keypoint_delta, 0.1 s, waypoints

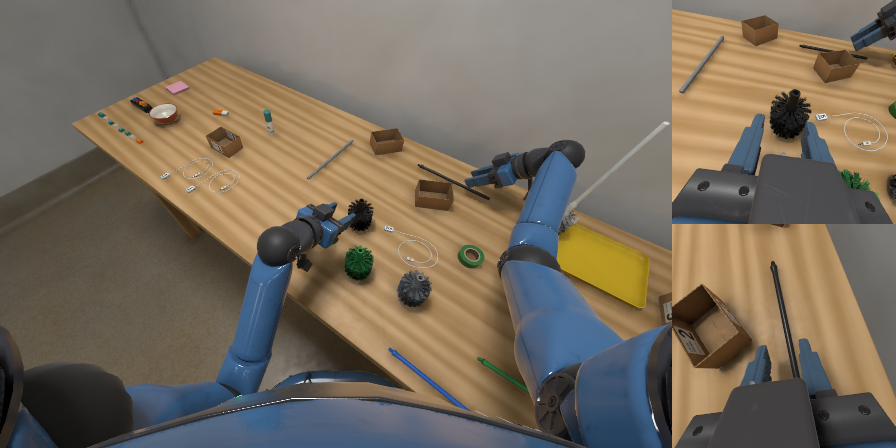R 419 596 586, -51 75 42, 65 2 76, 36. L 13 535 404, 53 48 70, 79 3 -61, 46. Base. Head 0 55. Camera 1491, 0 82 57, 100 0 0

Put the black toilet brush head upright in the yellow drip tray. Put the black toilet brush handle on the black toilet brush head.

R500505501495495501491492504 L516503507495514494494516492 B500500500 E499500
